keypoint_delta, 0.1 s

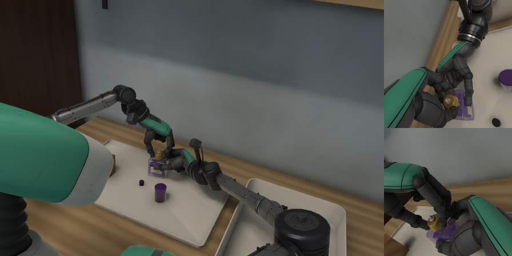R -50 586 814, -89 42 19, 21 0 98, 34, tips 16 20 124, 25 70 126, 7 70 126, -10 43 56, -22 42 51. L -59 551 814, -1 100 -1, -98 -1 -21, 18, tips 16 -30 124, 24 -63 125, 7 -63 125, -10 -42 56, -22 -41 51. Base. Camera 638, 4 48 87, 100 -9 0

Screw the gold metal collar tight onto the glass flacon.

R501501500502499515496499486t500526493i498487497m498488496r500499501l500500500 L499500500507501508499500494t500501500i500499500m500500500r500501501l501501500 B500500500
